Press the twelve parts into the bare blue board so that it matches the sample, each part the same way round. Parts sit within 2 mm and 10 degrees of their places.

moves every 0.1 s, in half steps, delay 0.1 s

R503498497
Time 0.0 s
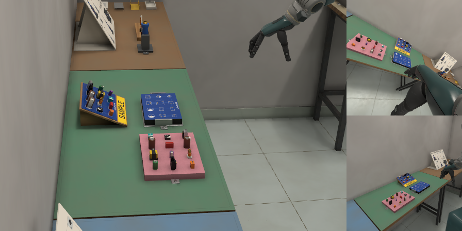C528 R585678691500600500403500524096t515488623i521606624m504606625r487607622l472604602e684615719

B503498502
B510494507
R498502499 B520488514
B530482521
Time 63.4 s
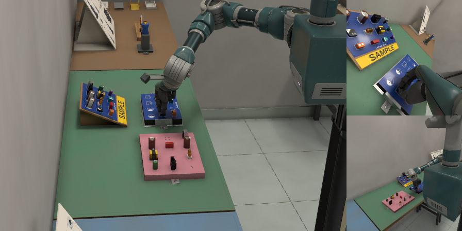C528 R498734698502600502468499595002t515537624i523555625m507555625r490541566l479539560e543658741

R507514501t502519493i499491497m499492497l501500497
Rr500500497l501500497
Rt501516494i499494498m500498499r500500497
R505514504t501512495i499497499m500501500l500500498
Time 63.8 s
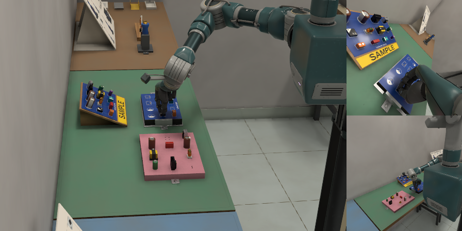C528 R498734697502600501468499595000t516540624i523552624m505548622r490541563l479539557e543658741

Rt500507497i499500500m501503501r500500497l500500498
R505506504t500505498i500501500m501504501l500500498
R506498502t500505499m500503502r500501497l500501498
R506492502501502498500t500507498m500501501
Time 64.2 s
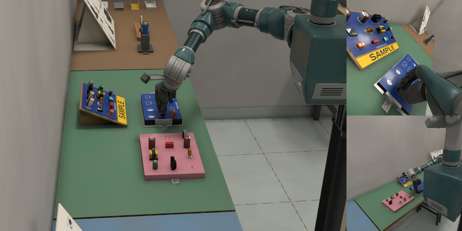C528 R498734697502600501468499595000t516539623i523551624m506550622r490540559l479539554e543658741

R504488501500506500500t500509497i500499500m500499500
R503488500500512503500t499503498i500503500m500503500r500500501l500500501
R501492496500518503500t499490501i501510501m500511501r500498503l500499504
R501496493500520503500t499483502i501514501m500516501r500499506
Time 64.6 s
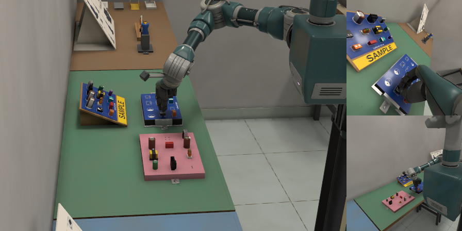C528 R498732698502600501473500596000t516543622i523553624m506552624r490541557l479540552e543657741

R500498494499520504500t499484502i500513501m500513501l500499506
R500500497499516504500r500500503
R503500497499508502500r500500502l501500502
R503498497500504500500r500500502l501500501
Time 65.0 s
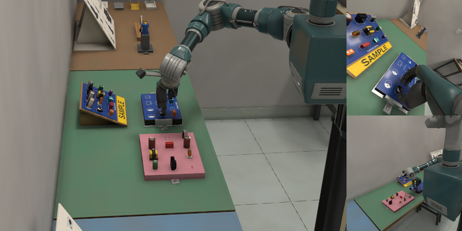C528 R498731697500600500486500599025t515527624i524567625m506567625r490540563l478539558e542658739

R501498498r500500502
hold
hold
hold
R502500510
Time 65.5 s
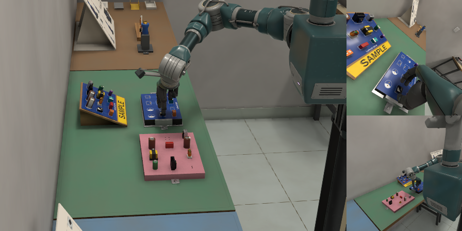C528 R498731697500600500488500599028t515525624i524569625m506568625r490540566l479539560e542659739

R502500520
R500500521
R500502518
R499504510
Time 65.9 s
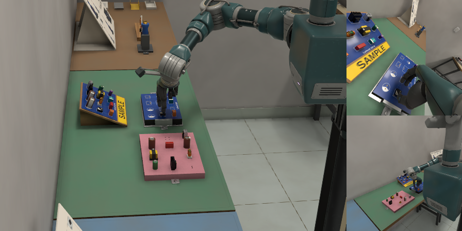C528 R498732701500600500488500599029t515525624i524569625m506568625r490540566l479539560e543658741

R500506503
R501506498
R503508497
R504512495
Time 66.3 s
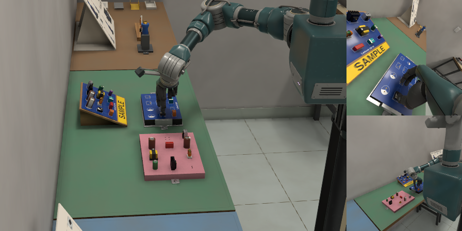C528 R497733702500600500488500599028t514525624i524569625m506568625r490540566l479539560e544658742

R504514495t501499500
R503516497
R504514498
hold
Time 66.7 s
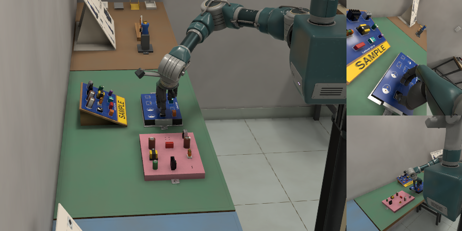C528 R497734702499600500488500599029t514524624i524569625m506568625r490540566l479539560e544659741

Rt502501501
R503512500
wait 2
R503506500
R504502501
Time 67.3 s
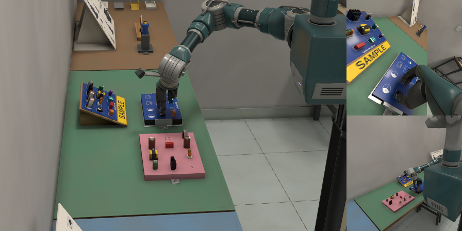C528 R497734701499600499488501599029t514525624i524569625m506568625r490540566l479539560e544659741

R504498498
R504494498
R503490497t502502500
R504486493t500501500
